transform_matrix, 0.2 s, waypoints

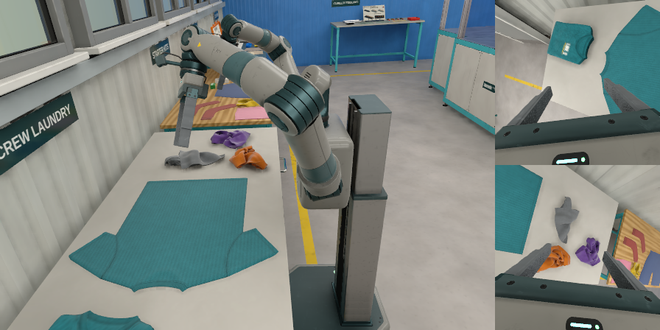R 458 -401 1267, 33 -35 -87, 12 -90 41, 121. L 457 380 1285, 20 44 -87, 35 -87 -35, 121. Base. Camera 219 1199 1632, 8 -89 -46, -100 -5 -6
right matrix: 0.936 0.121 0.331 0.458 0.242 -0.904 -0.353 -0.401 0.257 0.411 -0.875 1.267; gripper: 0.121
left matrix: 0.913 0.353 0.205 0.457 0.236 -0.866 0.441 0.380 0.333 -0.354 -0.874 1.285; gripper: 0.121
base: 0.000 0.000 0.000

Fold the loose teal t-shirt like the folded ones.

right matrix: 0.933 0.106 0.343 0.484 0.224 -0.918 -0.326 -0.388 0.281 0.381 -0.881 1.238; gripper: 0.118
left matrix: 0.914 0.336 0.229 0.491 0.221 -0.884 0.412 0.370 0.341 -0.326 -0.882 1.255; gripper: 0.118
